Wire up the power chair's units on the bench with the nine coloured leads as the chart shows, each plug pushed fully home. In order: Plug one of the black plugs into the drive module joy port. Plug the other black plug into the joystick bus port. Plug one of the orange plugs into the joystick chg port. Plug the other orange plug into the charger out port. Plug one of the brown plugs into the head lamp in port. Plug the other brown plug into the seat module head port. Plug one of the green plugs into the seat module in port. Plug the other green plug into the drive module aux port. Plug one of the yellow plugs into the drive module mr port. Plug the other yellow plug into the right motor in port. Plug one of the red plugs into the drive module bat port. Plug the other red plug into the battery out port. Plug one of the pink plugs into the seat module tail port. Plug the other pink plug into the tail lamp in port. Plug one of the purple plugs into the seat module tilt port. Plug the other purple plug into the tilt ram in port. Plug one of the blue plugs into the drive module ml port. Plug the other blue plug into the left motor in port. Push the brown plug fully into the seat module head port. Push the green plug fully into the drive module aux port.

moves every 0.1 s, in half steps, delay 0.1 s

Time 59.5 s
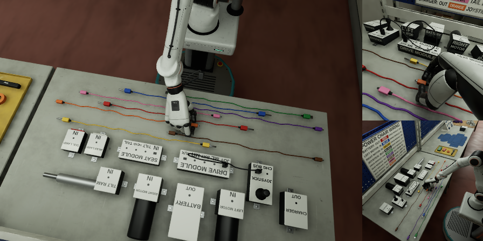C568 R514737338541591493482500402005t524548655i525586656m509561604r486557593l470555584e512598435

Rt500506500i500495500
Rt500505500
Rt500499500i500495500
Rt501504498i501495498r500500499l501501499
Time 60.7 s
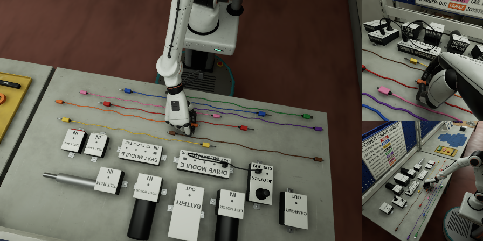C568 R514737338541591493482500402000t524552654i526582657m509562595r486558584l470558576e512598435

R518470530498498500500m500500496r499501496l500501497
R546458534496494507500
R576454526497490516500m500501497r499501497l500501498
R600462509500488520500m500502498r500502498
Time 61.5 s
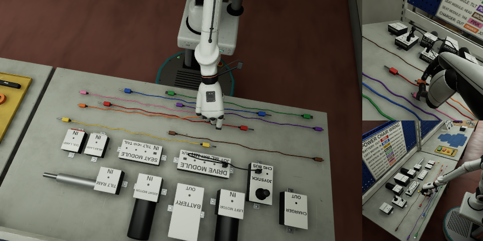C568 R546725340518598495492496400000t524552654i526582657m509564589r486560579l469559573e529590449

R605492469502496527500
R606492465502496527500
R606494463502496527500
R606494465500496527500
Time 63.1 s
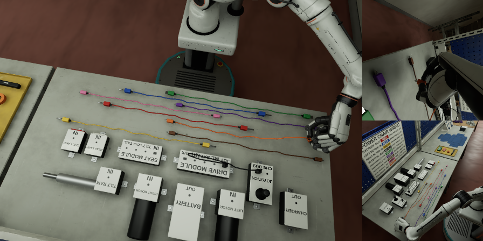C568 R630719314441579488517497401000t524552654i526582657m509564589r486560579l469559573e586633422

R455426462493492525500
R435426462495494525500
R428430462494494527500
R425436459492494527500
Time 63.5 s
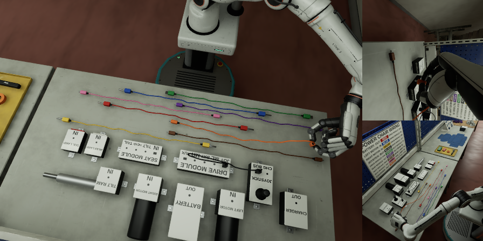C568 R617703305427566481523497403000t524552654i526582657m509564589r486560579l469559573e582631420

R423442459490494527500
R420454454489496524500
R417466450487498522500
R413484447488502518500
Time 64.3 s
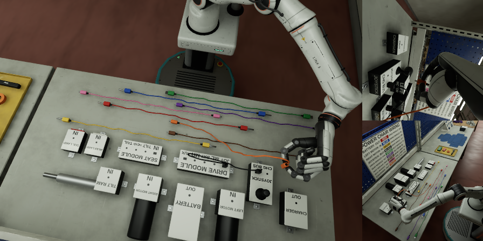C568 R584698284413543476523493403000t524552654i526582657m509564589r486560579l469559573e573633411

R494556499503500505500
R500530502502500502500
hold
R499500504
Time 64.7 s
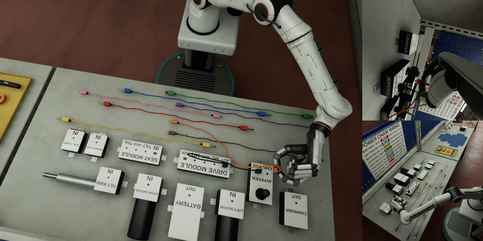C568 R583706283412541478522496403000t524552654i526582657m509564589r486560579l469559573e575638409

hold
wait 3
R497496503
hold
hold
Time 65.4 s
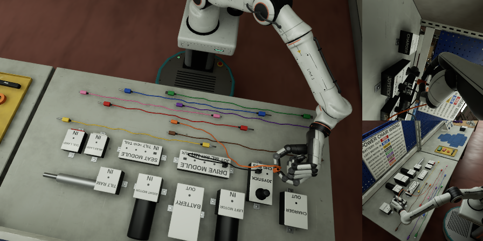C568 R583707284412541478523495403000t524552654i526582657m509564589r486560579l469559573e575638409

R498512502
R498526500500502500500
R496538499500504502500
R494538499500504502500
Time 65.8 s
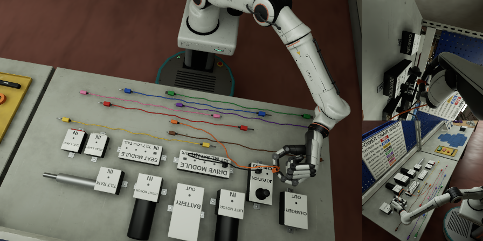C568 R583711283411541479522496402000t524552654i526582657m509564589r486560579l469559573e576642407

R496534501500504502500
R496524501
R498512502
R498502502
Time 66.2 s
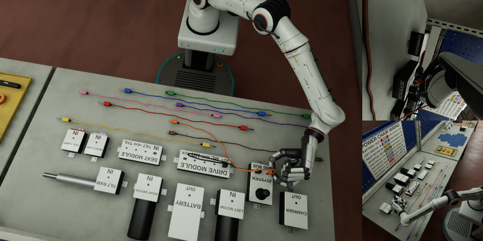C568 R582718283410540481519496402000t524552654i526582657m509564589r486560579l469559573e577647406

hold
hold
R499500504500498502500
R499506506501496504500
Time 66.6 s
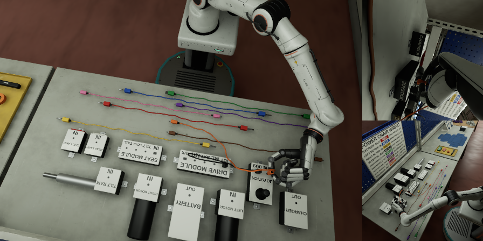C568 R582718283410539480520496402000t524552654i526582657m509564589r486560579l469559573e577647406

R499508504
R500508502
R500508502
R497506503
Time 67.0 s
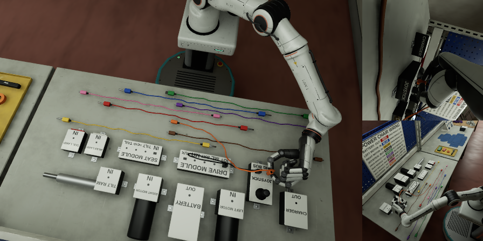C568 R583720283410538479521497402000t524552654i525582657m509564589r486560579l469559573e577648406

R497504503
hold
hold
R497506503496500499500
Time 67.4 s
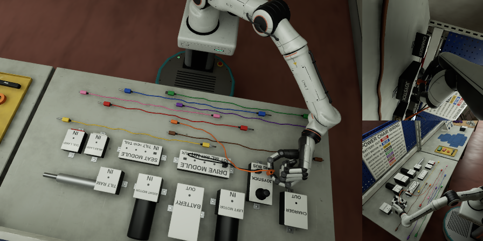C568 R583721283410538479521497402000t523552654i525582657m509564589r486560579l469559573e577648406

R497512505494500499500
R497514505494500499500
R495516505494500499500
R495520505494500499500
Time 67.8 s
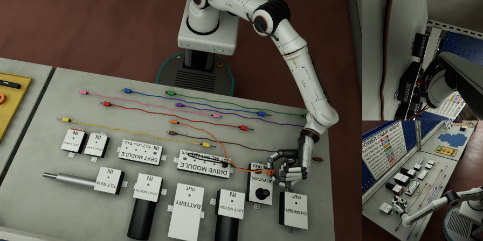C568 R583722283411538477521491403000t522552654i525583657m509564589r486560579l469559573e577648406

R494522507
R492522507500500500500
R491522504t507516493r499501500
hold
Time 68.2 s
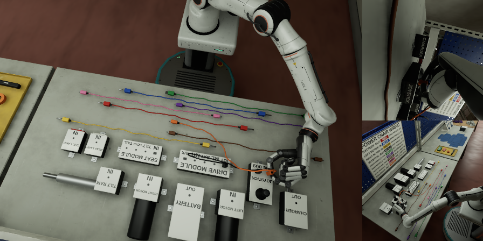C568 R583723283411539475522488403000t519553653i525583657m509564589r486560580l469559573e577648406

hold
R491518504
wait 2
R489520506498502500500
R488524510494500499500
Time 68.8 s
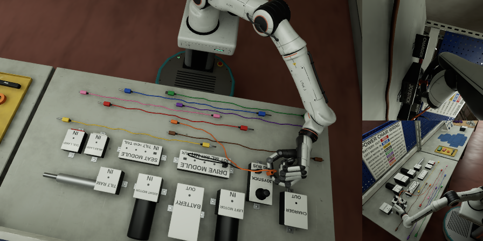C568 R583723283411539475521487403000t519553653i525583657m509564589r485561580l469559573e578648406

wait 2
R489518506
hold
R489516506t505511495i503486493
R495508505t502504499i501495498
R500500502500500500500t500499500i500501500
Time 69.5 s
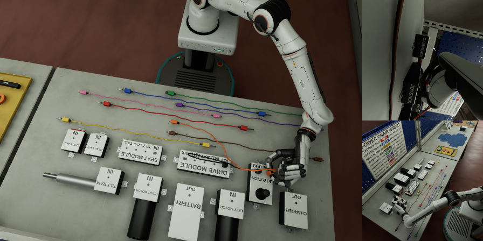C568 R583724284412539474522485404000t520554653i525584657m509564589r485561580l469559573e577648406

R500498502t500498500
R498496502t500498500i499502500
R496482499507500504500t500498500i499502500
R494468499517500506500t500497500i500503500
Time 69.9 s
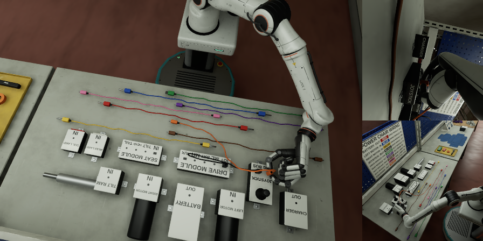C568 R583724283411539474522486403002t520551653i525586657m509564589r485561580l469559573e577647406

R493462496522500505500i500502500m500500501r500500501l500500501
R493466496522498505500t503497501i500500499m500499507r500498506l500500504
R496478499t504498501m500497510r500498505l500499505
R498490502504500501500t504498501m499498511r500498509l501497507
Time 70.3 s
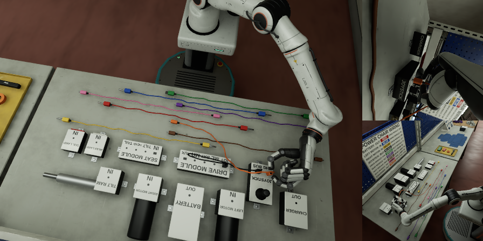C568 R582716282410538479523502403006t521548654i525588657m509563594r486559583l469559575e576644406

Rm499500508l501499504
Rm500500503r500499507
Rm500500503r500500503l500500502
Rr500500503
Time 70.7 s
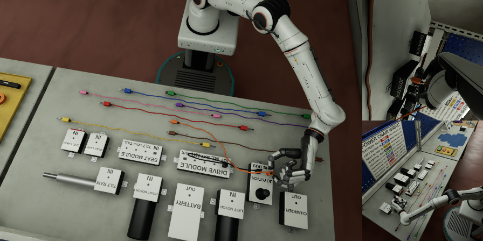C568 R582716282410538480523503403007t524547655i525588657m509561603r486558592l469558581e576645406

Rt501505500i501495500m500501503r500500502l501498504
hold
Rt500504500i500495500
Rt499502500i500495500
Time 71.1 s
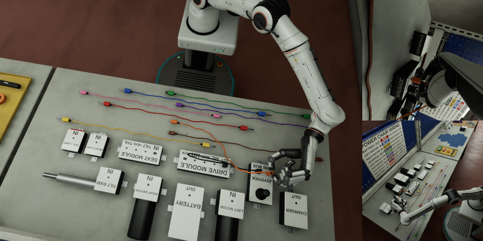C568 R582716282410538480523503403000t525551655i526583657m509562606r486557594l470555585e576645406

Rt499502500i500495500
Rt500503500i501495500
Rt501504500i501494500
Rt501502499i501497498r500500499
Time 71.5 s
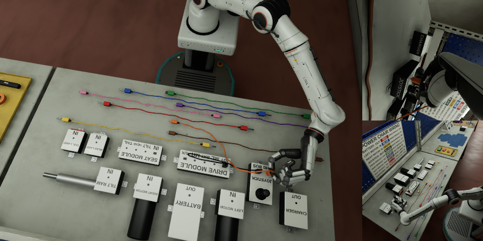C568 R582716282410538480523503403000t524552655i526580658m509562606r486557594l470555585e576645406

Rt502508495i502491494m500500496r500500496l501501497
Rt502514492i503486491m500499495l501501496
Rt502516491i503484490r500500496
Rt502517491i503483490m500500495r500500496l501501496
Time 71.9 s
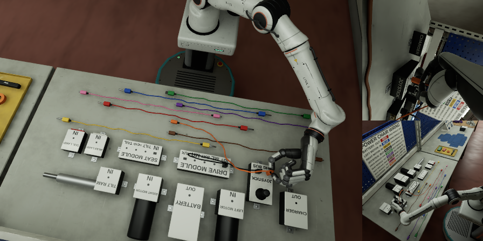C568 R582716282410538480523502403000t525552655i527580658m509561601r486557590l470556581e576645406

Rm500500495r500500496
Rr500501496l501501497
R496506507500500500500m500500496r500501496l500501497
R496510509498500500500i492484491m500500496r500501496l500501497
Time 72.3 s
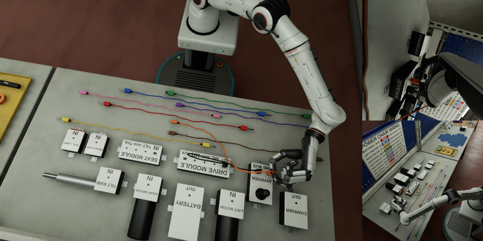C568 R582715282410539479523501403000t525553655i538579658m509561596r486558586l470558577e576645406

R494514509498500500500
R494516509498500500500m500501496r500501496l500501497
R494514507498500500500t505516492i497483490
R494518507498500500500
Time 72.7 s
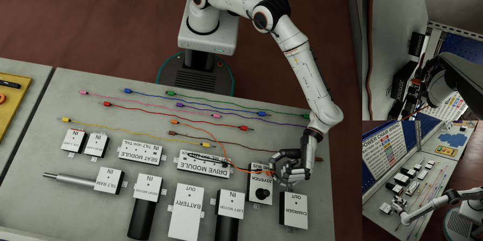C568 R583717282411539477523497403000t520555654i531579658m509562591r486559581l469559573e576644406

R492520507m500502498r499502498l500500499
R492522507
hold
R495514505
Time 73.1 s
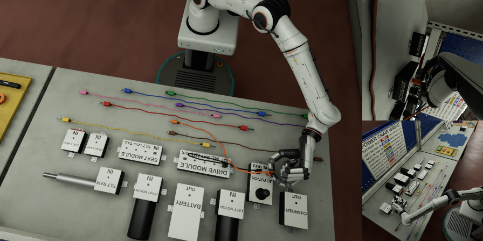C568 R582718282411539477523496403000t520554654i532579658m509564589r486560579l469559572e576645406

hold
hold
R497504503t506513493i497484491m500499502r500500501l500500501
R500498502t505503497i496493495m500498507r500500504l501499502
R500494502t504491501i496508498m500498512r500497512l501498506
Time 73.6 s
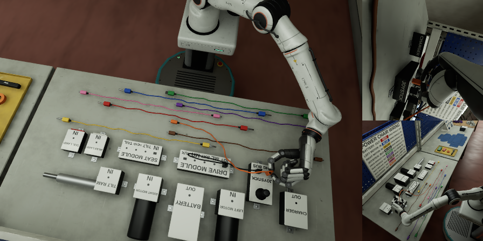C568 R582718282411539477523497403000t520553655i526578657m509563591r486560581l469559573e576645406

Rt503487502i498514500m500499508r500499508l501498507
R499498504t503486503i498516501r500499504l500498505
Rt502491500i499508501m500500503r500500503l500500502
Rt501498499i500502500l500500502
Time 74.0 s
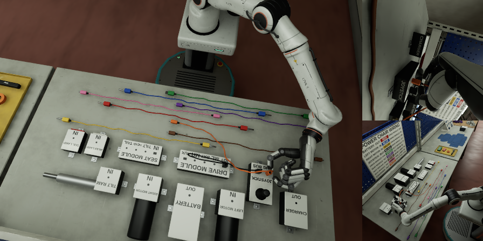C568 R582718282411539478523497403016t524540656i524593656m509562600r486558589l469556580e576645406

R500494502t500501498m499500506r500500503l501500502
R507476506i500499500r500499502l501500502
R519452508r500499502l501500502
R528426512t500501500
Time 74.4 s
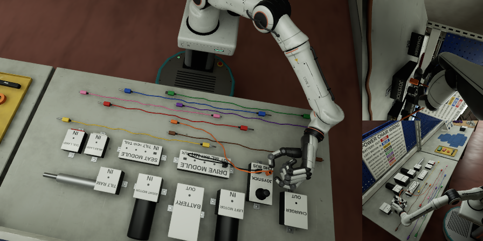C568 R585713283411539477523497403015t524540654i524593657m508562605r486557593l469556582e576643407

R527414518500502500500l500499502
R502418529
R467436542500502498500l501499501
R432462549503500497500
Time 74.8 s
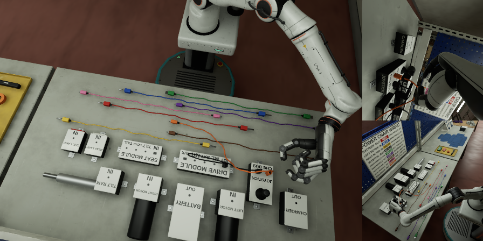C568 R585696288411539478523497403015t525541654i524593657m508562605r486557594l469555584e574631413

R416486550505502495500
R407498552
R409498552503502497500
R410498550503502497500
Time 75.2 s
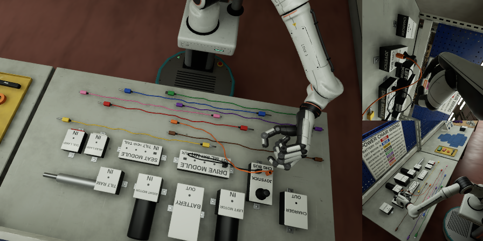C568 R566695300412542478523498403015t525541654i524593657m508562605r486557594l470555584e563613422

R408498550503504497500
R408502550505504495500
R408502550
R408502550503504497500
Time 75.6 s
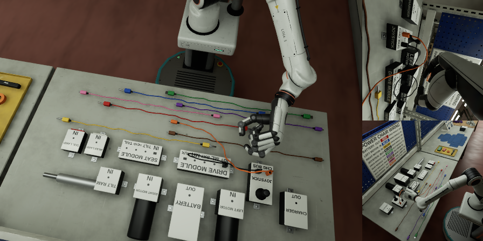C568 R547695310413545479523499403015t525541654i524593657m508562605r486557594l470555584e552602431

R409506552503504495500
R410508550505502495500
R410512550505502497500
R412516549503504497500
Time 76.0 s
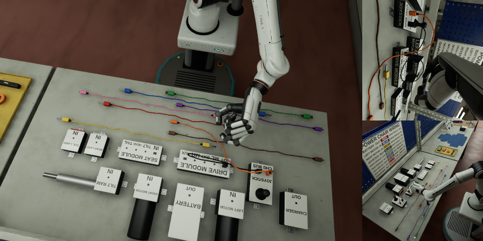C568 R527697322415548482522501402015t525541654i524593657m508562605r486557594l470555584e542595440

R412522549503502497500
R414530547503502497500
R419536546
R423546543502502498500
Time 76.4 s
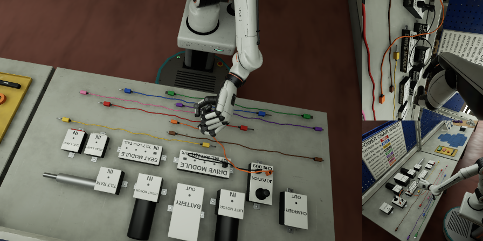C568 R509704332416551483521502402015t525541654i524593657m508562605r486557594l470555584e535592445

R428556542
R437562536502502498500
R449562530
R465554519500500498500
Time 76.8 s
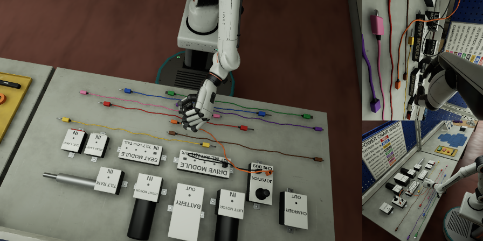C568 R495717340416552485520503402015t525541654i524593657m508562605r486557594l470555584e532593441

R481542512500500498500
R493522505
hold
R500498502
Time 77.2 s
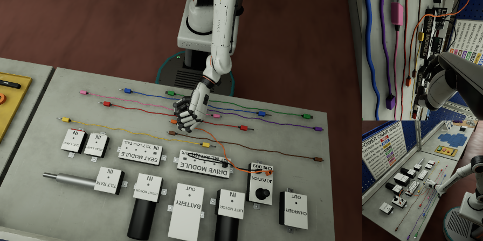C568 R492724341417553485520503402015t525541654i524593657m508562605r486557594l470555584e531595437

hold
R497500503
R495512503
R491526504
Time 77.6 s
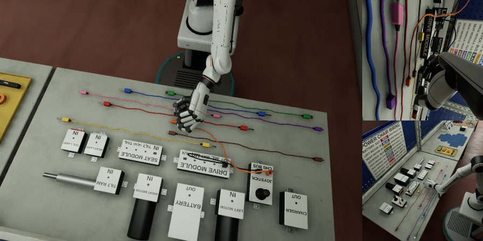C568 R492725342417553485520503402015t525541654i524593657m508562605r486557594l470555584e531596436

R489540504500500498500
R491544504498500498500
R495538503
R498528502
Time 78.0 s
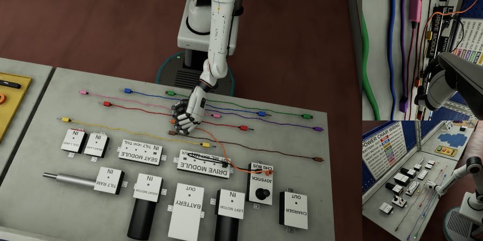C568 R490734342417554485519503402015t525541654i524593657m508562605r486557594l470555584e531600428

R500514502
R500502502498500498500
hold
R498500502500500500500
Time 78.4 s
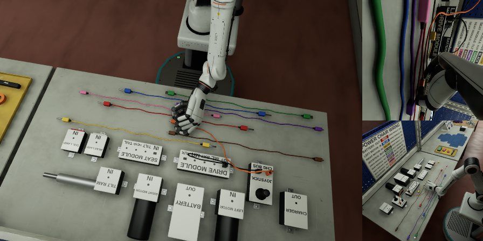C568 R490735342418555485520502402015t524541654i524593657m508562605r486557594l470555584e531601427

R500500502t501500501
hold
Rt501502501i500497500
Rt501505500i501495500
hold
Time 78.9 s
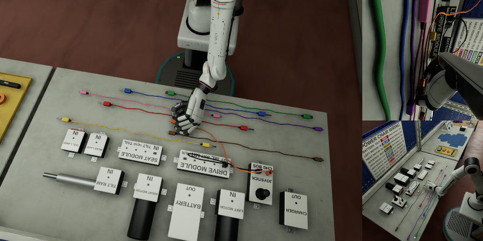C568 R490735342417554485519503402013t524542655i525592657m508562605r486557594l470555584e531601427

Ri501495500
Ri500495500
Rt501502500i500495500
Rt500503500i500495500
